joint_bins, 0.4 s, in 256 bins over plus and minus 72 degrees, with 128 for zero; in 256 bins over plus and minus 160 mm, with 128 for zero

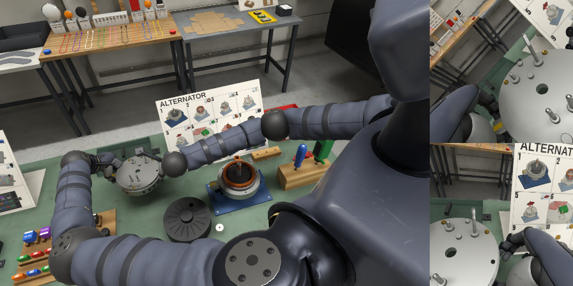R joints 61 -9 -86 65 19 -85 135, 592 134 107, 28 34 -89, 67 -74 -7, 36, tips 12 22 124, 23 73 126, 7 72 125, -10 41 65, -21 40 58. L joints 65 35 -73 52 93 -46 -34, 697 265 105, 0 1 -100, -77 64 0, 21, tips 13 -28 124, 18 -64 125, 6 -64 125, -10 -43 56, -22 -42 51. Torso joints 838. Base. Camera 38 307 804, 56 -42 -71, -64 -77 -4

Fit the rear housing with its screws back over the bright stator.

128 128 128 128 128 128 128 95 128 128 128 128 128 128 128 128 128 128 128 128 128 128 128 128 128 128 128 128 128 128 17 128 128 128 128 128 128 128 128 128 128 128 128 128 128 128 128 125 128 128
